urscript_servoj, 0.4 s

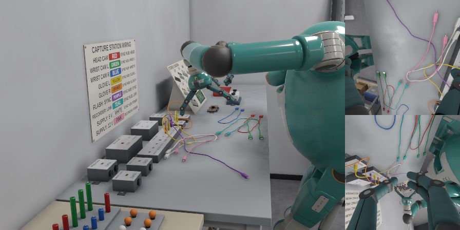R joints 38 77 -19 90 -52 91 29, 410 -315 1002, -12 74 -67, -97 7 25, 19, tips 0 -19 146, 12 17 146, -12 17 147. L joints 87 46 -66 96 -78 99 70, 408 102 961, -27 0 -96, 96 1 -27, 126, tips 0 101 126, 12 -102 129, -12 -102 128. Torso joints 477. Base. Camera 173 1429 1275, 26 -93 -24, -96 -26 -3
servoj([0.6684, 1.3406, -0.3366, 1.5649, -0.9130, 1.5816, 0.5109]) # right
rq_move(217) # right
set_thumb([0.000, -0.019, 0.146]) # right
set_index([0.012, 0.017, 0.146]) # right
set_middle([-0.012, 0.017, 0.147]) # right
servoj([1.5122, 0.8064, -1.1496, 1.6807, -1.3601, 1.7277, 1.2143]) # left
rq_move(0) # left
set_thumb([0.000, 0.101, 0.126]) # left
set_index([0.012, -0.102, 0.129]) # left
set_middle([-0.012, -0.102, 0.128]) # left
set_torso([0.477])
set_base([0.000, 0.000, 0.0000])

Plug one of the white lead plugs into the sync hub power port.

servoj([0.6701, 1.3393, -0.3380, 1.5617, -0.9140, 1.5831, 0.5098]) # right
set_index([0.012, 0.018, 0.147]) # right
set_middle([-0.012, 0.018, 0.147]) # right
servoj([1.5125, 0.8045, -1.1502, 1.6775, -1.3603, 1.7282, 1.2131]) # left
set_thumb([0.000, 0.103, 0.125]) # left
set_base([-0.003, 0.056, -0.0017])
